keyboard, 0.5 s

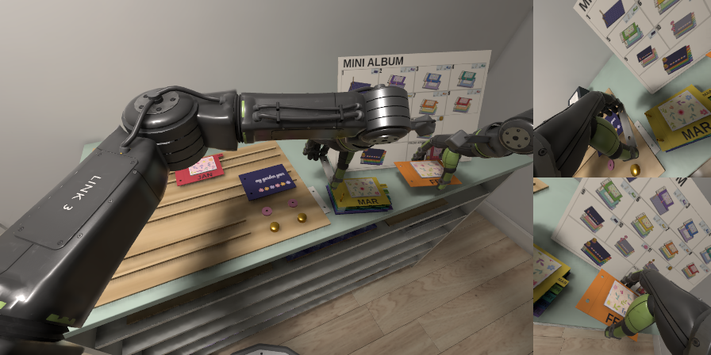R 412 412 421, 1 100 1, -8 0 100, 86, tips 15 -2 125, 24 99 126, 6 99 126, -10 43 56, -22 42 51. L 139 371 387, -10 99 -3, 16 -1 -99, 82, tips 15 0 125, 21 -100 125, 4 -94 125, -12 -94 122, -28 -93 108. Base. Head 6 46. Camera 1273, 0 72 70, 100 0 0

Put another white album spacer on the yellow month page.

R> x14 L> d23 f19 s12 e1 x15
